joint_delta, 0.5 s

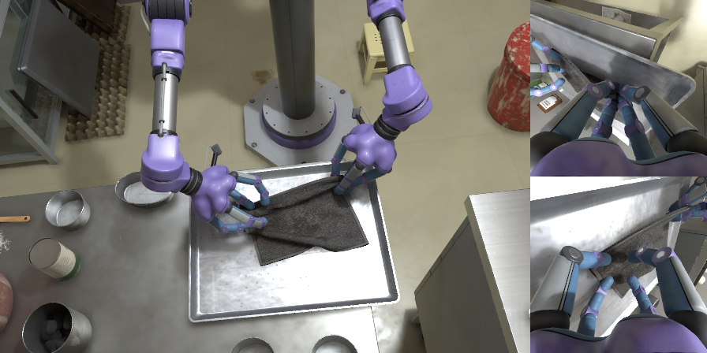R joints 43 14 36 81 -93 -17, 743 -269 34, 21 62 -75, 85 26 45, 51, tips 0 -32 176, 36 0 179, 0 38 180, -32 3 177. L joints 37 -13 49 47 -84 -16, 726 -40 34, 20 -55 -81, -68 51 -52, 0, tips 0 10 181, 12 3 181, -1 -10 184, -9 1 183. Camera 1230 -235 1094, -48 1 -88, 21 97 -10

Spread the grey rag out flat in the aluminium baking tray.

R528485468447474474538t500470501i511500499m500506498r472495501 L502500496500501499499t500470480i462497471m501546469r545499470
